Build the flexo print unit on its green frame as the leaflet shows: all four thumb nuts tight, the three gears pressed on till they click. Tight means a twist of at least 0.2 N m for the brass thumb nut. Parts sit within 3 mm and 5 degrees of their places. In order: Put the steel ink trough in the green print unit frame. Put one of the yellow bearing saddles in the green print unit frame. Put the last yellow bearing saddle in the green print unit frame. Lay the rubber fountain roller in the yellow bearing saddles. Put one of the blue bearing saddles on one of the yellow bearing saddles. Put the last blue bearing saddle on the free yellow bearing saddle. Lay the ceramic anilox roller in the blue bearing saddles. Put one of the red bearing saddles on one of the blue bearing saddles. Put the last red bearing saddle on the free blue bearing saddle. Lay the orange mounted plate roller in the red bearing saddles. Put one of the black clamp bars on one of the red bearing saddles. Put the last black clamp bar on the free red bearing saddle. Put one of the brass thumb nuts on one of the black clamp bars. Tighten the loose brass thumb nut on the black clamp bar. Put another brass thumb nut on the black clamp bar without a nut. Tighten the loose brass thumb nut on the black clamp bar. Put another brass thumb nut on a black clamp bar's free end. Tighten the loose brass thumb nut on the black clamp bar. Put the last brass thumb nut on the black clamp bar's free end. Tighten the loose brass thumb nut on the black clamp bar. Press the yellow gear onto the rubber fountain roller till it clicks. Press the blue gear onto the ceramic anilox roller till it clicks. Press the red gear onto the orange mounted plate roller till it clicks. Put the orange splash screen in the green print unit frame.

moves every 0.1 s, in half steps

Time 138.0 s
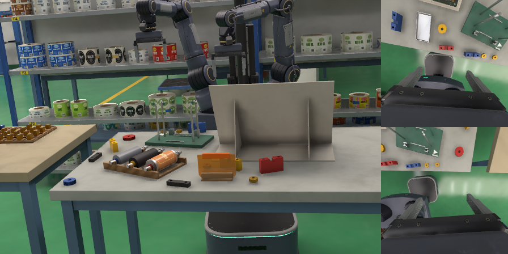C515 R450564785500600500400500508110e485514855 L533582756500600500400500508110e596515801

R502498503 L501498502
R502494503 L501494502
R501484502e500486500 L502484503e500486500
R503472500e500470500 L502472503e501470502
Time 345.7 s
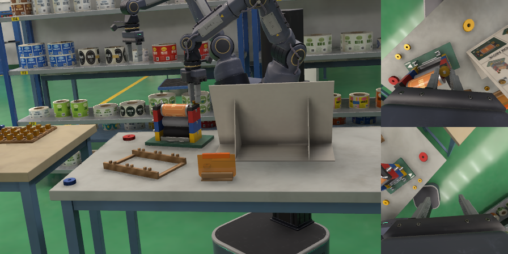C515 R431563795500600500438500578070e494485838 L495599720499600500561500421029e556499693

L503498500
L501498502501478502500
L501498502500438503500
L503498500498410501500
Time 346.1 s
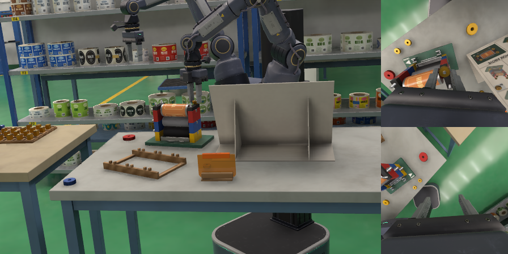C515 R431563795500600500438500578070e494485838 L495600720499600500576501435032e557498694

L503498500500400500500
L502498499500400500500
L502498499500400500500
L503498500500400500500
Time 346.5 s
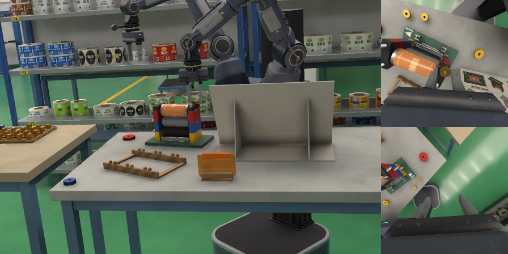C515 R431563795500600500438500578070e494485838 L495599719500600499600501503032e556494700

L503498500500400500500
L503498500500400500500
L503498500500400500500
L503500500500402500500
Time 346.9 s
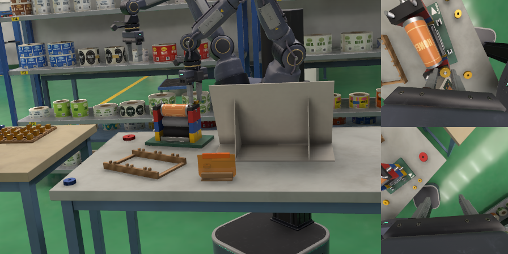C515 R431563795500600500438500578070e494485838 L495599720500600499570500571032e555491707

L503500500500402500500
L503498500500424500500
L503498500500462500500
hold
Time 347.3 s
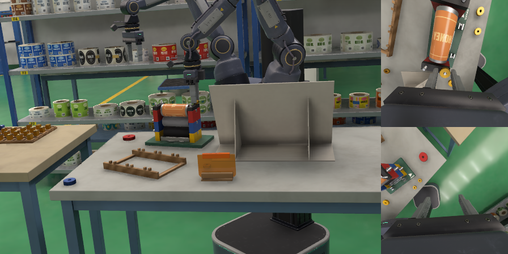C515 R431563795500600500438500578070e494485838 L495599720501600500525500597032e554490711

hold
L504498499500500500468
hold
hold
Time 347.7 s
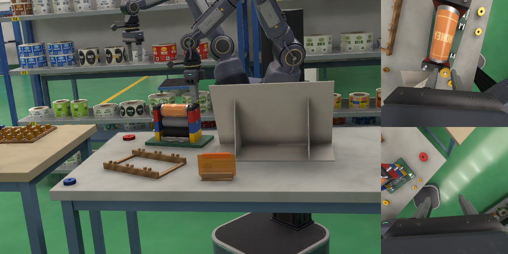C515 R431563795500600500438500578070e494485838 L495599719501600500524500597031e554489711

L503500500
hold
hold
L500500497498512501500
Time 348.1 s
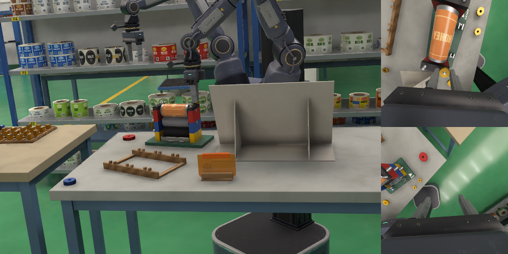C515 R431563795500600500438500578070e494485838 L496599720501600500525500597026e554490711

L500500497498530501500
L502500496498544501500
L503500498500550500500
L502500496500550500500
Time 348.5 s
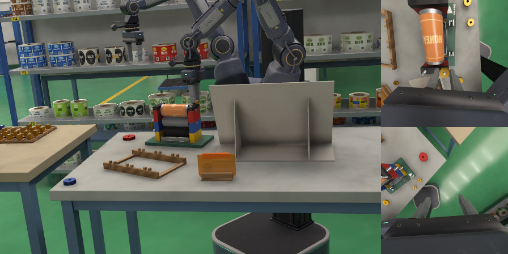C515 R431563795500600500438500578070e494485838 L495599720501600500553500585026e554490709

L502500496498552501500
L502500496498542501500
hold
L500500497500506500500
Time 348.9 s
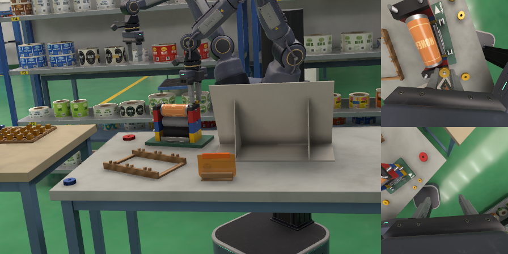C515 R431563795500600500438500578070e494485838 L496599720501600499571500571026e555491707

hold
hold
L503498500500500500500
hold
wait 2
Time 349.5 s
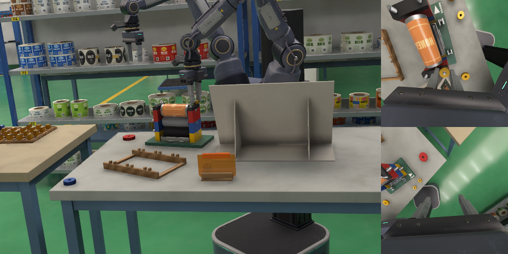C515 R431563795500600500438500578070e494485838 L496599720501600499571500570026e555491707

L502498499500500500514
L502498499500500500506
hold
hold
L503500500498486501500
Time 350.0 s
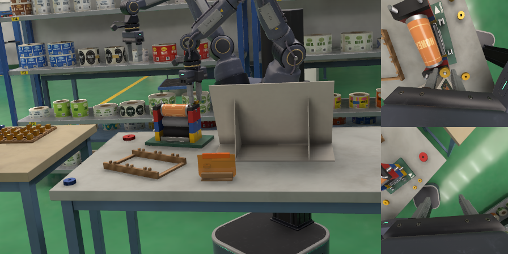C515 R431563795500600500438500578070e494485838 L495599720501600499571500570032e555491707

L503500500498448501500
L502498499498414501500
L502498499501402502500
L503498500501402502500
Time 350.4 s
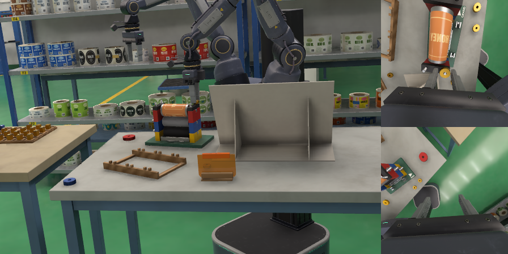C515 R431563795500600500438500578070e494485838 L495599720501600499525500597032e554489711

L504498499500400500500
L503498500500402500500
L503500500500400500500
L503500500500400500500
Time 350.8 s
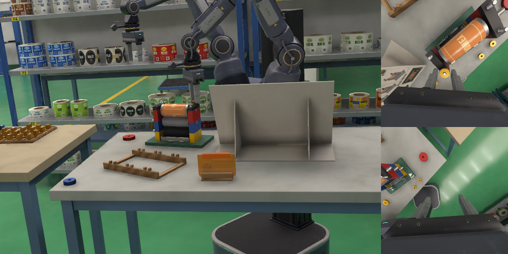C515 R431563795500600500438500578070e494485838 L495599720501600500454500589032e553488718

L503498500500400500500
L503498500500416500500
L502498499500454500500
hold
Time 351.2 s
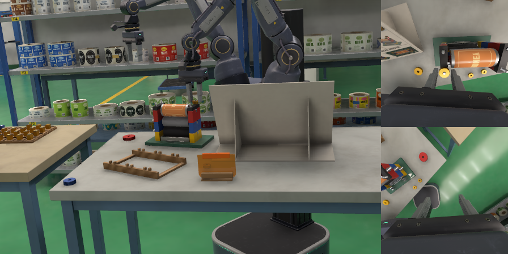C515 R431563795500600500438500578070e494485838 L495599720501600501413500549032e552487724

hold
L504500499500500500468
hold
hold
hold
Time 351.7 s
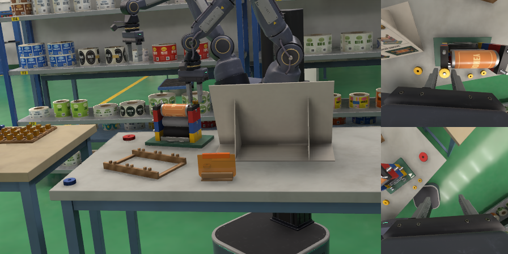C515 R431563795500600500438500578070e494485838 L495599720501600501412501548032e552487724

hold
L503498500
L503498500500518500500
L503498500500558500500
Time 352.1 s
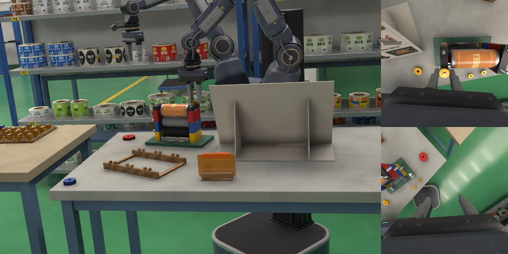C515 R431563795500600500438500578070e494485838 L495599720501600501415501552026e552487723

L503498500500592500500
L502500499500606500500
L502500499500596500500
L504500499500572500500
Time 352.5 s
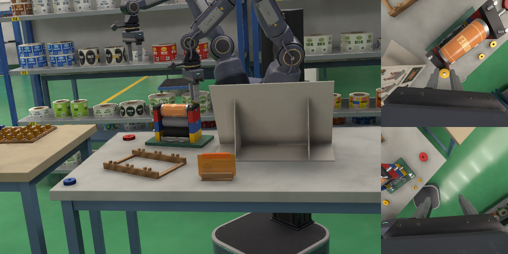C515 R431563795500600500438500578070e494485838 L495599720501600500469501595027e553488717

L504498499500546500500
L503498498500538500500
L503498498500536500500
L503500498500534500500
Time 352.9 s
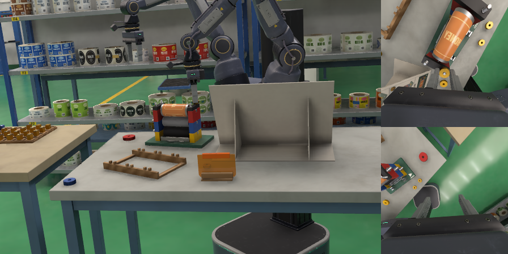C515 R431563795500600500438500578070e494485838 L495599720501600500499500600026e554489714

L503500498500546500500
L503500498500576500500
L503500498500586500500
L502500496500570500500
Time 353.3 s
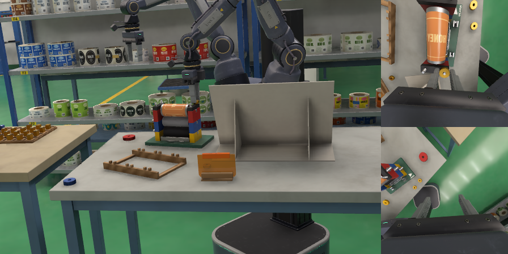C515 R431563795500600500438500578070e494485838 L495599720501600499547500588026e554490709

L502500496498546501500
L502500496498538501500
L500498497500536503500
L500498497501536502500
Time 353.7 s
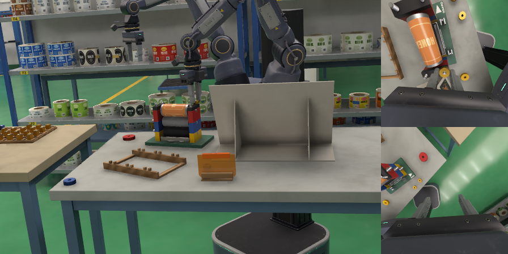C515 R431563795500600500438500578070e494485838 L496599720500600499571500570026e555491707

L500498497500546500500
L500500497498574501500
L500500497498588501500
L500500497500578500500
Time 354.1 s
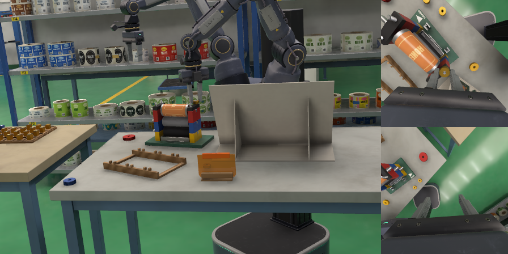C515 R431563795500600500438500578070e494485838 L496599720500600499596500528027e555493702

L500498500501556502500
L500498500501536502500
L500498500500522500500
L500498500500520500500
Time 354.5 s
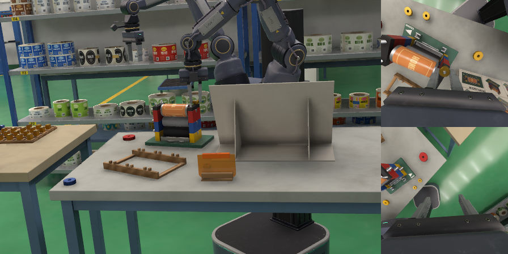C515 R431563795500600500438500578070e494485838 L496599719500600499600500498026e556495700

L500498500500520503500
L500498500500518503500
L501498502500518500500
L501498502500518500500
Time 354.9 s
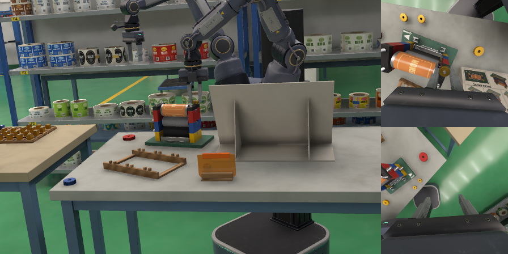C515 R431563795500600500438500578070e494485838 L496599719500600499599500485026e556495699

L501498502500520500500
L501498502501518502500
L500498500501518502500
L502500499500518500500
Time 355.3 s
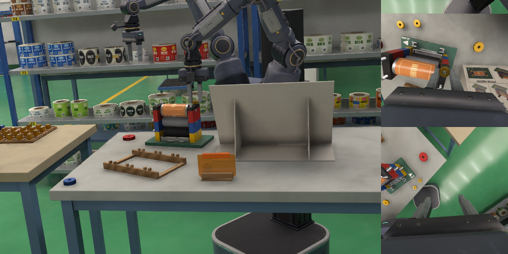C515 R431563795500600500438500578070e494485838 L496599720500600500596500471026e556496697

L500500500498516501500
hold
hold
L501500502500500500515
L501500502500500500506
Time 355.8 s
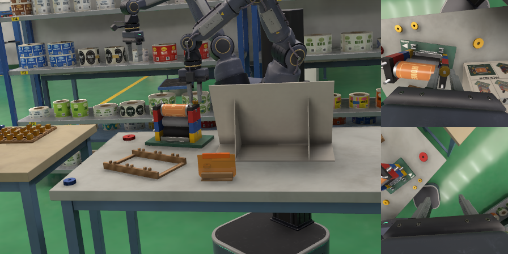C515 R431563795500600500438500578070e494485838 L495599719499600499594500465026e556496697

hold
L501500502501500502500
L503500500501498502500
L504498499500462500500
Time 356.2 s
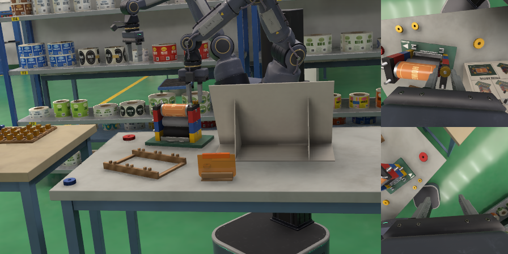C515 R431563795500600500438500578070e494485838 L495600720499600499594501465032e556496697

L504498499500418500500
L503498500500394500500
L503498500500388500500
L503498500500388500500
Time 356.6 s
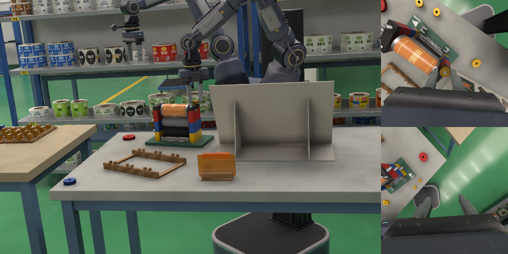C515 R431563795500600500438500578070e494485838 L495599719500600499595500533032e555493703

L503498500500386500500
L503498500500388500500
L503498500500388500500
L503498500500388500500
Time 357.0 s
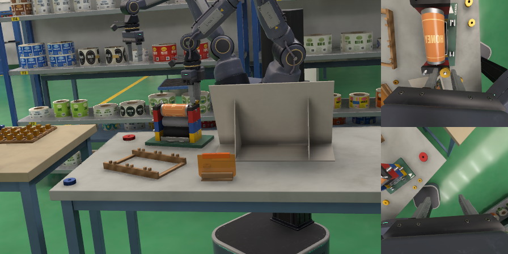C515 R431563795500600500438500578070e494485838 L495599720501600499539500592032e554490710

L503498500500388500500
L503500500498388501500
L503500500498388501500
L503498500500388500500
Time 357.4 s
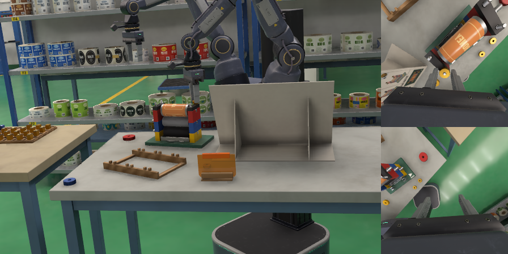C515 R431563795500600500438500578070e494485838 L495599720501600500458501591032e553488718

L504498499500392500500
L503500500500426500500
L503500500
hold
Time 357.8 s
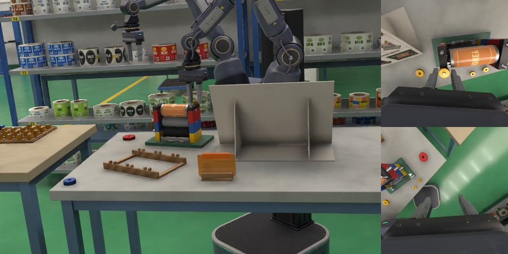C515 R431563795500600500438500578070e494485838 L495599720501600500417501556032e552487723

L504498499500500500468
L503498500
hold
hold
